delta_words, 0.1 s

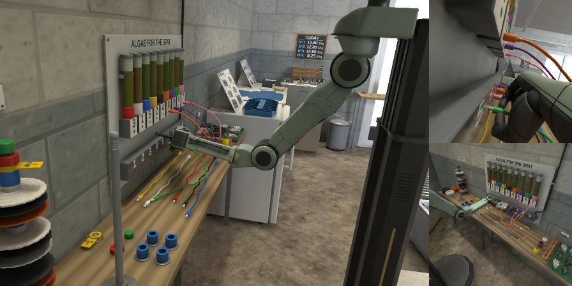R -162 523 1531, -31 76 58, 30 -50 81, 1, tips 22 40 128, 25 67 131, 8 54 76, -14 52 67. Camera 1400, 2 31 95, 100 -5 0

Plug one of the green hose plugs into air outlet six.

R left 6 up 1 near 1 tipaway 0 close 1t504524487i505478485m500500501r500499502
